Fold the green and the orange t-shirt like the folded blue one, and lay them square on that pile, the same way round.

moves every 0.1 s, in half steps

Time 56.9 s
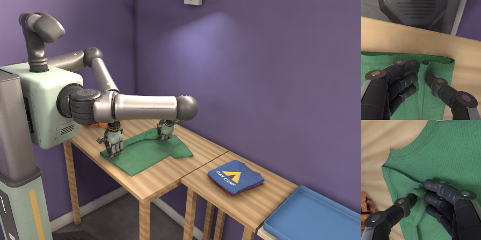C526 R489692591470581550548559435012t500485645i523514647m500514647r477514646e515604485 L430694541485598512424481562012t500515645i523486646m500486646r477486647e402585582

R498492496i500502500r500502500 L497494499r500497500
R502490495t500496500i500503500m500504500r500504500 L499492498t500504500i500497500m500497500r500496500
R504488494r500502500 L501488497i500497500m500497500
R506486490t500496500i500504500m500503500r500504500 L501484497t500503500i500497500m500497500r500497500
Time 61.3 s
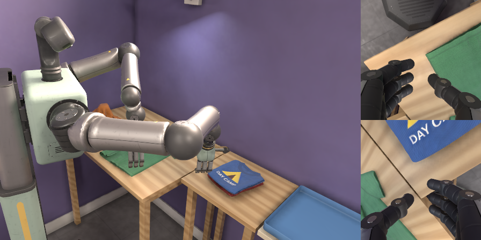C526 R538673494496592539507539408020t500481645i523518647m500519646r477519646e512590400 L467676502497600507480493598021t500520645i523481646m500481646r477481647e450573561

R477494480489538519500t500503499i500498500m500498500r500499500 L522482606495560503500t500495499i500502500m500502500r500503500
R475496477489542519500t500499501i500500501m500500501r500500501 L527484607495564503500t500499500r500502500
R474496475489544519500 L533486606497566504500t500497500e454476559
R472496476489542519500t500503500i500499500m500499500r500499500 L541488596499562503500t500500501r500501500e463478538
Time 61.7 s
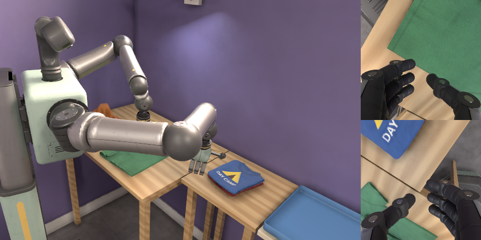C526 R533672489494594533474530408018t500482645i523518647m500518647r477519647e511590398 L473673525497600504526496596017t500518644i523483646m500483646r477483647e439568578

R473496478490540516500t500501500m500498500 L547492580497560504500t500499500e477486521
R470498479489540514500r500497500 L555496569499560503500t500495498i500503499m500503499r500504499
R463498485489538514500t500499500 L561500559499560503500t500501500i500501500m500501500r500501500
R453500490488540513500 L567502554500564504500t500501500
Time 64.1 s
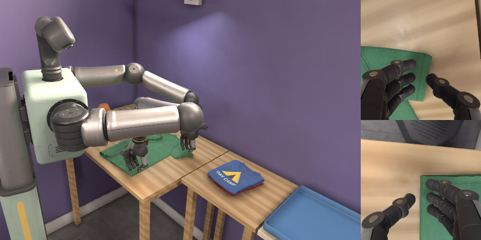C526 R467690508492599507421490560016t500482645i523517647m500516647r477516647e516596451 L528690553497599510536510407016t500517644i523484646m500484646r477485646e458594551

R484506513498512501500e493486526 L501504497500512500500
hold
hold
L496500500500500500500
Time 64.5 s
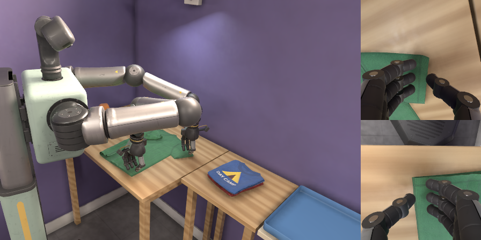C526 R465691510492599506424490565016t500482645i523517647m500516647r477516647e515594454 L528691552497599510531510405016t500517644i523484646m500484646r477485646e458595550

R497498499
hold
R497502499 L495502498
R500506500 L495506498
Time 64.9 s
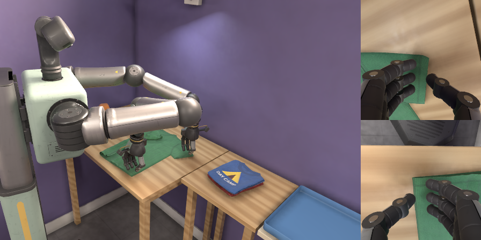C526 R465691510492599506424490565016t500482645i523517647m500516647r477516647e515595454 L528691552497599510531510405016t500517644i523484646m500484646r477485646e458596550

R501512497 L494512496
R503516496 L496514496
R503518496 L495516494
R501516497 L495516494
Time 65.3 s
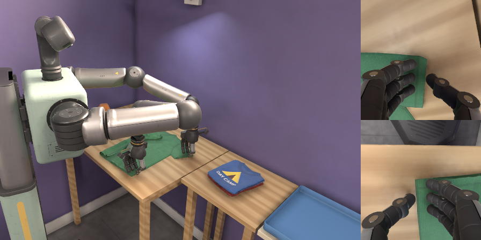C526 R466694509492599506424490565016t500482645i523517647m500516647r477516647e516597453 L528694551497599510531510405016t500517644i523484646m500484646r477485646e458598549

R501514497 L493514495
R499508498 L494508496
R500504500
R498504501t500499501 L496504500t500501501
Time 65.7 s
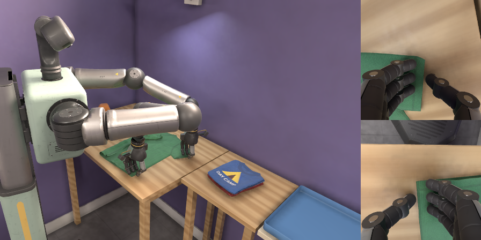C526 R467696509492599506424490565015t500483644i523517647m500516647r477516647e516598453 L528696550497599510531510405015t500516644i523484646m500484646r477485646e458599549

Lt500502501
hold
Rt500499501i500498500m500498500r500498500 Lt500501501i500501500m500501500r500501500
Rt500500501m500498499r500499499 Li500499500m500500501
R496504502t500503499i500497499m500497499r500497499 L496502504t500497500i500501500m500502500r500502500
R495504503t500507498i500496499m500495499r500496499 L494502505t500494498i500503499m500504499r500504499
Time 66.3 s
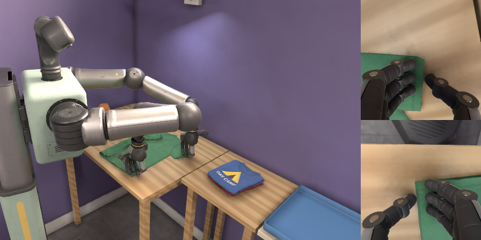C526 R467696509492600506424490565012t500485644i523514646m500514646r477514646e516598453 L528696550497600509531510405013t500515644i523484646m500485647r477486646e459599549

R492504506t500506498m500496499 L493502508i500504499
R492502506t500507498i500496499m500496499r500496499 L493502508t500493498i500505499m500504499r500504499
R493500504t500503499 L495500507t500494498i500504499m500504499r500504499
R495500503t500505498i500498499m500497499r500497499 L496498504
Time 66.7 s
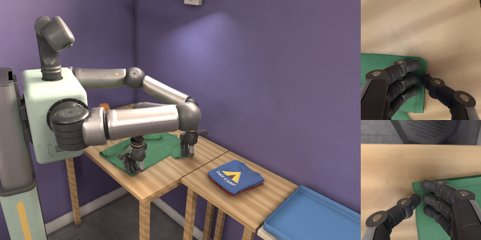C526 R466697510492599506424490565001t500491642i523510645m500509645r477510645e516599454 L527697552497599510531510405001t500508642i523489645m500490645r477491645e458599550

R495500503t500504499i500498500 L496498504t500496499i500503500m500502500r500502500
Rt500504499r500498500 Lm500502500r500502500
Rm500498500
R497500499t500503499i500499500m500497500r500498500 Lt500497499i500502500m500503499r500502500
L496500500t500496499
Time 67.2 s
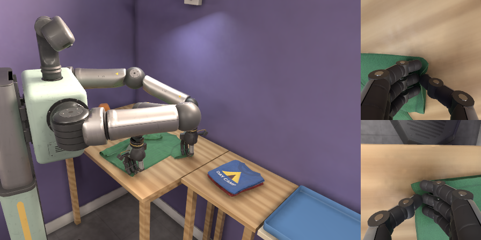C526 R465697510492599507424490565000t500494641i523507644m500508645r477507645e515599455 L527697552497599510531510405000t500507642i523492645m500490645r477493645e458599551

Rt500503499i500499500r500498500 Lm500504499
Rm500497499 Li500502500r500502500
Ri500499500 Lt500496499
Ri500498500r500499500 Lm500505499
Rm500497499 Lt500495498r500502499e499514494
R498498501t500503499 L496494500i500501499
R498494501499500498500 L493488504497498499500m500506498
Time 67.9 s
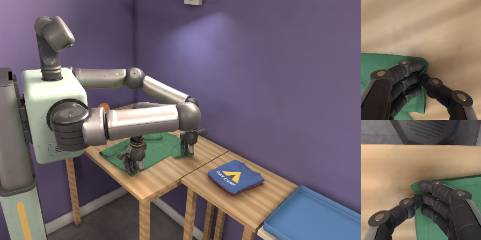C526 R465697510492599506424490565000t500495641i523506645m500507645r477506645e515599455 L527696552497599510531510405000t500506642i523494645m500489646r477495645e458599551

R495488503498500496500m500497499r500499499 L490478507495496498500
R493484504497500495500m500496499r500499500 L487468509494494496500i500501500
R491480504496500496500 L484464508494494496500
R493478504496500497500r500499500 L485462510492494497500
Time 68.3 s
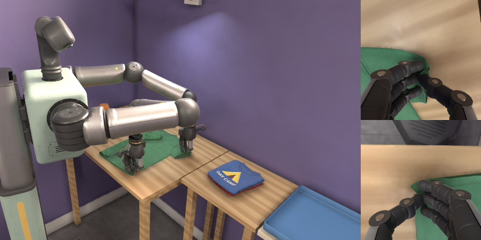C526 R464694510495600504424493565000t500495641i523505644m500509646r477505645e514596458 L525690553499600506534506406000t500506642i523495644m500489646r477496644e456593559

R494480505496500497500t500503499 L487464509493494499500
R495482503496500497500t500496503i500501502m500498500r500501502e492478515 L487466506493494499500t500495498
R496486502498500496500t500498503i500500502m500496500r500499502e491472513 L490476503495496498500
R496490502t500499503i500499502e490476512 L493482504495498498500
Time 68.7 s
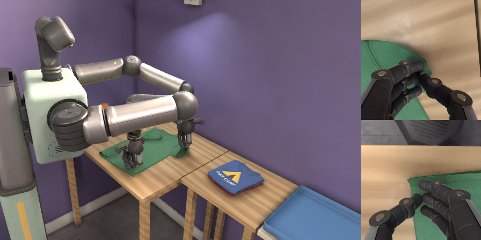C526 R464690511497600502424496565000t500493643i523506646m500508647r477505646e512591461 L523684555500600501538501407000t500506642i523495644m500489646r477496644e452589566

R496494502499500498500t500501502i500498501e496490506 Lr500501500
Rt500502499i500498499r500498499e497498504
Ri500498499m500496499 L497498499
Rt500503499i500498499 L497498499
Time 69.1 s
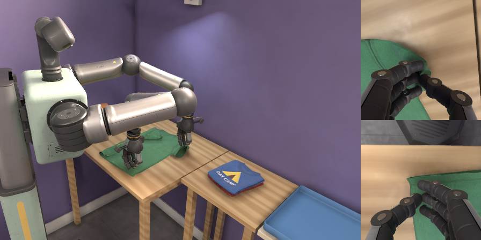C526 R464689511498600502424497565000t500493644i523504646m500508648r477503646e512589462 L523683555500600499538499408000t500506642i523495644m500489646r477496644e452588567

Rm500495498r500499500
L497498499
Rt500502499
hold
Rt500500499i500501500m500497498r500501500
R499500498501500502500t500499500i500502500r500502500
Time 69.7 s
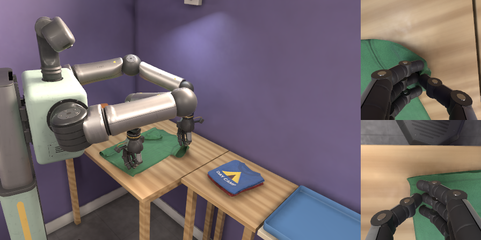C526 R464689511498600502424497565000t500493644i523503646m500508647r477503646e512589462 L523683555500600499538499408000t500506642i523495644m500489646r477497644e452588567

R501500497504500503500t500496501i500506501m500502499r500507501
R504502496504500504500t500498501i500504501m500500499r500504501
R504504496504500504500t500495501i500506501m500503500r500506501
R502504495504500504500t500498500i500502500m500501500r500502500
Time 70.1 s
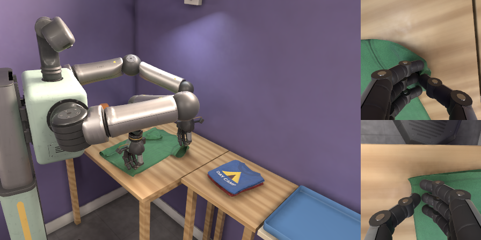C526 R465690511494600505424492565002t500490645i523508647m500509647r477508647e513591458 L523683555500600499538499408000t500506642i523495644m500489646r477497644e452588567

R502504495504500504500t500496500i500504500m500504500r500505500
R503506496t500493500i500507500m500506500r500507500
R501508497501500502500t500490500i500510500m500509500r500510500
R499512498m500508500
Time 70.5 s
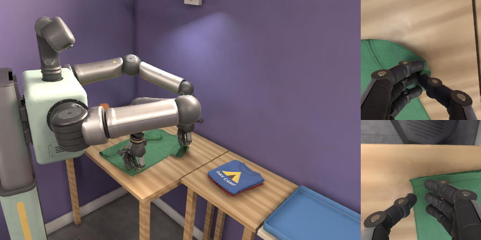C526 R465692510492599507424489564015t500483645i523516646m500516647r477516647e515593455 L523683555500600499538499408000t500506642i523495644m500489646r477497644e452588567

R499514498
R499514498
R498514501
R498514501
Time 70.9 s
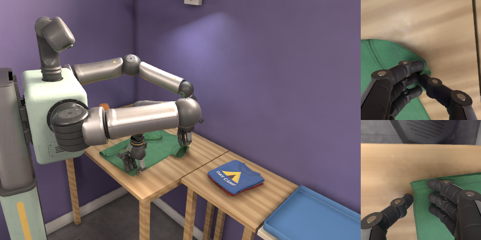C526 R465695510492599507424489564022t500479645i523519647m500519647r477519647e515595455 L523683555500600499538499408000t500506642i523495644m500489646r477497644e452588567

R497510499
R497506499
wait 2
Rr500499500
R496504500t500502499i500498499m500498499r500498499
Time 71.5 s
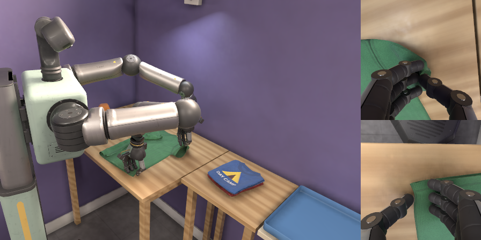C526 R466696510492599507424490565022t500480644i523519647m500519647r477519647e515596455 L523683555500600499538499408000t500506642i523495644m500489646r477497644e452588567

R495504503t500506498i500496499m500496499r500496499
R491504504
R491504504t500508498i500496499m500496499r500496499
R493502504t500507498i500496499m500496499r500496499
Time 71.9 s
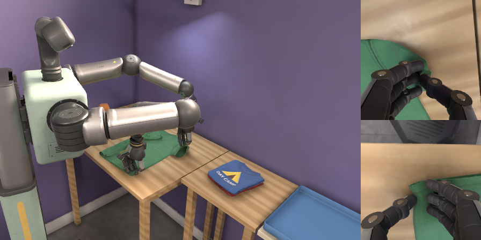C526 R465697511492599507424490565012t500486642i523515645m500515645r477515646e515597456 L523683555500600499538499408000t500506642i523495644m500489646r477497644e452588567

R493502504
Rt500504499i500498500m500497500r500497500
R494502501t500503500i500498500r500498500
R494502501t500503500m500498500r500498500
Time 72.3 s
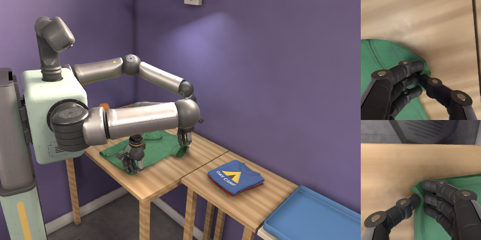C526 R464697511492599507424489565003t500490641i523511644m500512645r477511645e515597457 L523683555500600499538499408000t500506642i523495644m500489646r477497644e452588567

R495502503t500503500i500499501m500498500r500498500
Ri500499501m500498500r500498500
Rt500503499i500499500
R497502499i500499500m500498500r500499500
Rr500499500
hold
Rr500499500
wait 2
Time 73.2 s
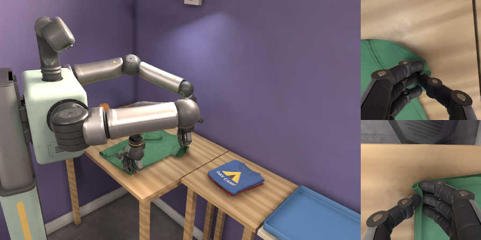C526 R463697512492599507424489565000t500492641i523508644m500510645r477508644e514597458 L523683555500600499538499408000t500506642i523495644m500489646r477497644e452588567

R497498499 L495490503499498498500
R496492500497500499500 L489482505
R493484504496500497500t500503499 L483470511496496497500
R492476506497500495500i500499500r500499500 L479462515496492496500
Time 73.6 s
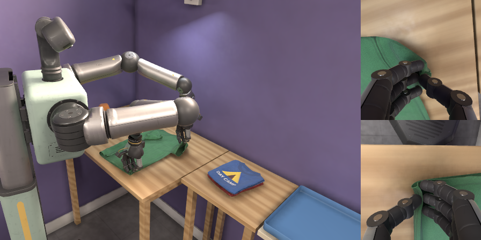C526 R463695512493600506424491565000t500493641i523508644m500510645r477508644e514596459 L521678557502600498540497409000t500506642i523495644m500489646r477497644e449586571

R490472507497500495500 L474456520495490494500
R488470508496500496500m500497499 L471452523495490494500
R489470510495500494500t500503499e482466531 L470452524493488495500
R488474508495500494500e479456533 L470458524493488495500
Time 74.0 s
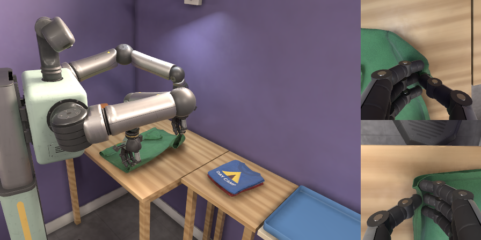C526 R461689514497600502424496565000t500493642i523508644m500510645r477507644e511590465 L515668562507600494548491413000t500506642i523495644m500489646r477497644e441580582

R488480508495500494500r500499500e478458531 L468468525493488495500
R488486508496500496500i500499500e479470529 L469478522493488495500
R487490509496500496500e479482530 L470486521493486495500
R486494512496500496500m500496499e485490528 L472492521493486495500
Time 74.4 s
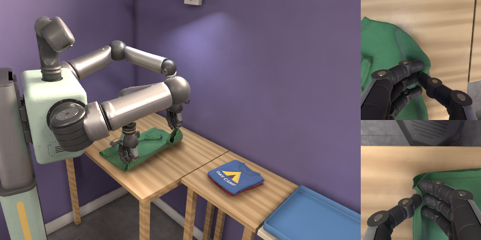C526 R458686516501600499424502565000t500493642i523507644m500510645r477506644e506583472 L509664567512599490555484418000t500506642i523495644m500489646r477497644e431578592

R486498512496500496500t500504499 L470498521494486496500
R483498511497500495500 L469498522493484495500
R481498512497500495500e478492531 L469496522493484495500
R481498512496500496500i500499500r500499500e475482530 L467496523493484495500
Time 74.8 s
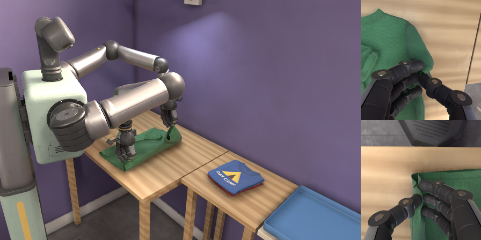C526 R455686519505600496424506565000t500493642i523507644m500511646r477506644e501582479 L503664572518597486564478426000t500505642i523495644m500489646r477497644e421580601

R483498511m500495499e471484530 L467498523493484495500
R484498513498500496500e473484527 L469500522492484493500
R485502510497500495500t500504498e476492528 L470504521492484493500
R486504507r500499500e479500524 L469510522492484493500
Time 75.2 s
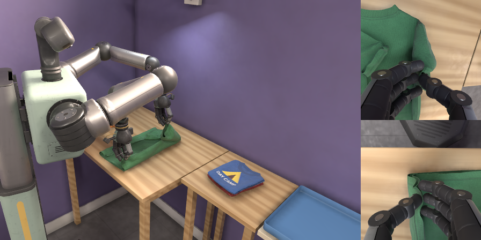C526 R451686522508599494424510565000t500493642i523506644m500510646r477505644e495578485 L496664578525595483571470436000t500505642i523495644m500489646r477497644e409583609

R487506509496500497500t500505498 L469518522492484493500
R487508509496500496500 L469526522491482491500
R487510509i500499500m500495498 L469530522491484491500
R486510507498500496500 L468534521491484491500t500495498
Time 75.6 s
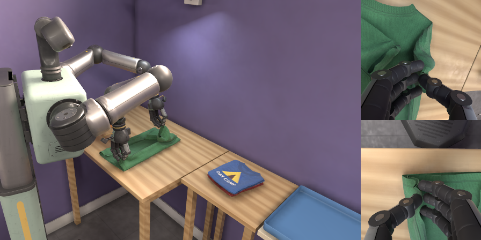C526 R449688524510599491425513564000t500493642i523506644m500511646r477505645e490579490 L490671583533592480576462448000t500505642i523495644m500489646r477497644e397589615

R487510506498500496500m500494498 L470534520493484490500
R487510506498500496500 L470532520494486492500m500507498
R488510508498500496500r500499500 L467532523494486492500
R488510508 L465534524494486492500
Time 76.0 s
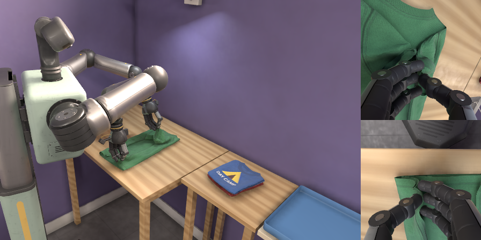C526 R446690526513599489425517564000t500493642i523505644m500511646r477504645e486581495 L483678588541589480579454459000t500505643i523495644m500489647r477497644e384596619

R487512509499500498500 L464536527494486492500i500501500r500501500
R487512509499500498500 L464536527496486491500
R487510506499500498500 L465534524496486491500t500495498
R489508505499500498500t500505498 L468532521496488493500
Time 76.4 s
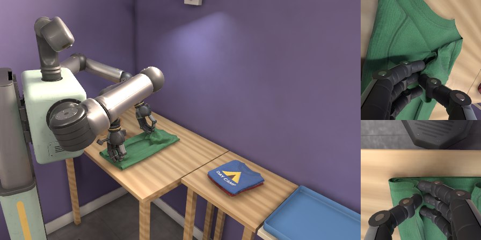C526 R444693529514598488425518564000t500493642i523505644m500511646r477504645e482583499 L476686594549585481579448469000t500504642i523496644m500489647r477497644e371602620

R493506504499500498500 L479522515497492495500m500508497
R496504502 L487514509498494496500t500495498
L492506502
hold
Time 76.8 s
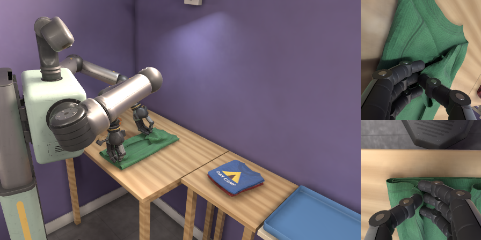C526 R443694529514598488426519564000t500493643i523505644m500511646r477504645e481584500 L473689596551584482579446472000t500504642i523496644m500489647r477498644e366605620

R498498496
Ri500499500 Li500501500
hold
Lr500501500
L503498496
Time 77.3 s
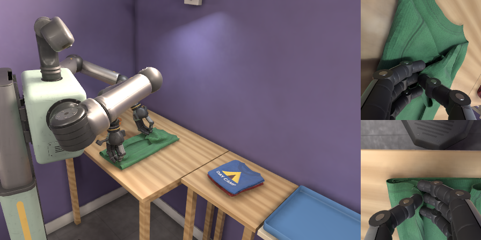C526 R443694529514598488425519564000t500493643i523504644m500511646r477504645e481584500 L473689596551584482579446472000t500504643i523497644m500489647r477498644e366605620

R500500496 L504496494
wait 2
L499498498
hold
L497498499
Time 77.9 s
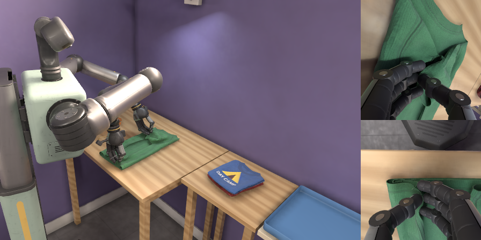C526 R443694529514598488425519564000t500494643i523504644m500511646r477504645e481584500 L474689596551584482579446472000t500504643i523497644m500489647r477498644e366604620

R499498498 L496498500
R497498499 L494500501499500498500
R496498500 L490502503
R494500501 L485502505501500497500
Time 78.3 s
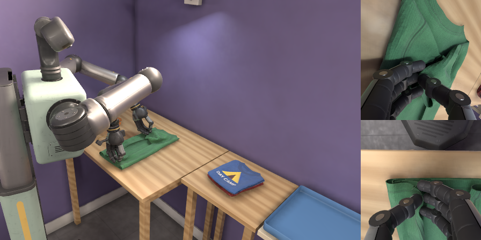C526 R442694529514598488426519564000t500493643i523504644m500511646r477504645e481584500 L472689597552583481579445472000t500504643i523497644m500489647r477498644e365605619

R495500503501500502500 L483502506500500496500
R495500503 L485502505
R494498501 L485502505499500498500
R494498501 L487502504
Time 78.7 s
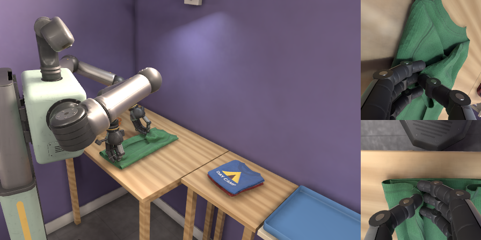C526 R441694530514598488425518564000t500493643i523504644m500511646r477504645e480585501 L469690598554582481578443473000t500504643i523497644m500489647r477498644e360606619

L490500503
R497500499 L496498500
R499500498
L499498498
hold
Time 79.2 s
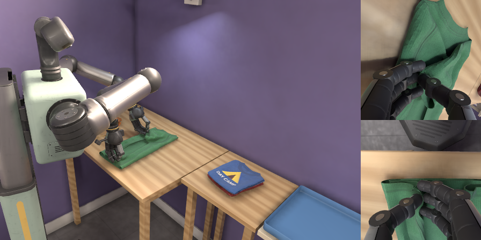C526 R441694531514598488425518564000t500494643i523504644m500511646r477504645e480585501 L468690599554582481578443473000t500504643i523497644m500489647r477498644e359606619

hold
L499498498t500496498r500499500
Rt500501500i500502501m500496499r500502501 Lt500500499i500497501m500505498r500497501
Rt500497502i500505502m500498500r500505502 Lt500505502i500494502m500502499r500493502
Rt500495502i500506502m500499500r500506502 Lt500508502i500493502m500501499r500492502
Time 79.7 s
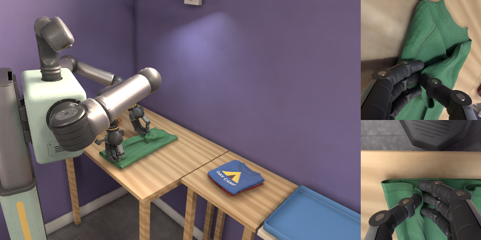C526 R441694531514598488425518564000t500492644i523507645m500510647r477506646e480585501 L468690599554582481578443473000t500506643i523494645m500490647r477495645e359606619

Rt500494502 Lt500508503
Lt500505502
Rt500496501i500503501m500502500r500504500 Lt500504501i500496501m500497501r500496501
Rr500503500 L499496498i500497500
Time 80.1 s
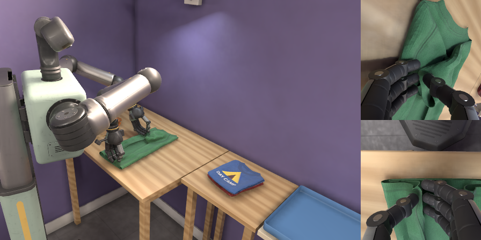C526 R441694531514598488425518564006t500487645i523511646m500511646r477511646e480585501 L468690599554582481578443473006t500513645i523489647m500489646r477489647e359606619

R499498498t500497500i500503500m500503500r500503500 L497494499t500503499i500497500m500497500r500497500
R499496498t500497500i500504500m500504500r500503500 Lt500503500i500497500m500497500r500497500
Ri500503500m500503500 L496494497r500498500
Rt500496500i500504500m500504500r500504500 L496494497t500504500i500496500m500496500r500496500
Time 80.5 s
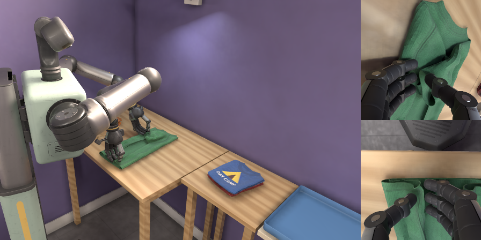C526 R441694531514598488425518564012t500485645i523514647m500514646r477514646e480585501 L468689599554582481577443473012t500515645i523486647m500486647r477486647e358606619

R499496498t500497500i500502500m500502500r500503500 L496492500t500503500r500498500
R499492498t500496500i500504500m500504500r500504500 L494490501t500505500i500496500m500496500r500496500
R497488499i500502500m500502500r500502500 L491488500t500502500i500498500m500498500r500498500
R497484499t500496500i500504500m500504500r500504500 L489486501t500504500i500496500m500496500r500496500
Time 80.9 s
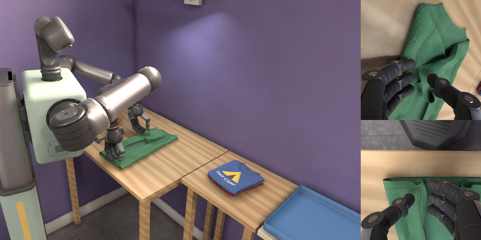C526 R441692531514598488425518564019t500481645i523517647m500517646r477518646e480584501 L466688600554582481578443473019t500519645i523482647m500483647r477483647e356605618

R497480499501500502500 L489482501500502500500
R498474496504500503500r500502500 L486476503502502504500i500498500
R499470494504500504500 L485470501506504508500m500499500
R501464493504500504500 L483464502509508513500
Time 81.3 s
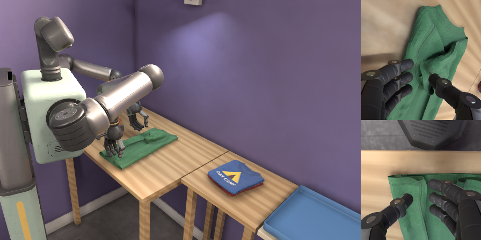C526 R440687531511599490425515564024t500478645i523520647m500520646r477520646e482581498 L463683601550585482579447469024t500521645i523480647m500480647r477480647e354604618

R501462493505500506500 L483460502511508517500e521474503
R503464492506500508500 L483462502512508519500
R503470492505500506500 L487468500511508517500
R502476495504500504500 L491476500509506513500
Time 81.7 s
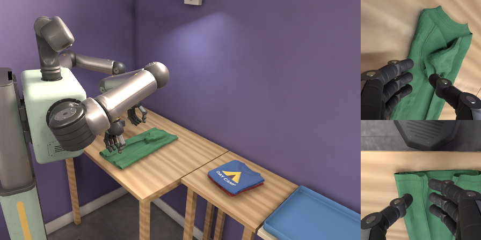C526 R441680530507600495424508565024t500478645i523520647m500520646r477520646e487577493 L460676602538591486583460461024t500522645i523480647m500480647r477480647e359599619

R498484496 L493482499506504508500
R498492496501500502500
hold
hold
L499498498
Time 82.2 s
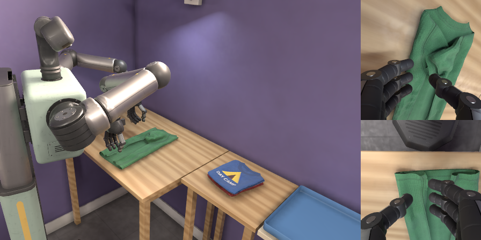C526 R441678530505600495424507565024t500478645i523520647m500520646r477520646e489576491 L459674602536593488583462459024t500522645i523480647m500480647r477480647e360598619

L502498495499500498500
L506500490496502496500
L514502484494506492500
L525504474490510485500
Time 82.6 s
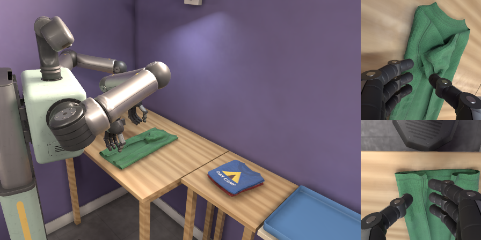C526 R441678530505600495424507565024t500478645i523520647m500520646r477520646e488576491 L461675599539590483580457458024t500522645i523480647m500480647r477480647e360598619

L534506465486512480500
L540508460482514478500
L544510458481516476500
L543512456480516474500
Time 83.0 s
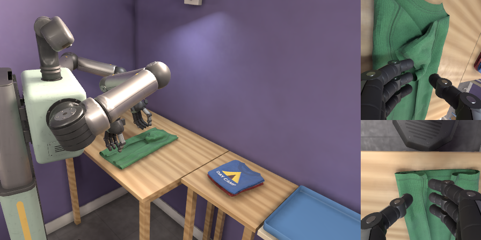C526 R441678530505600495424507565024t500478645i523520647m500520646r477520646e488576491 L471677591551580467567439457024t500522645i523480647m500480647r477480647e360602619

L541514457480516474500
L537514462484514477500
L530512467488512481500
L521512476491508487500
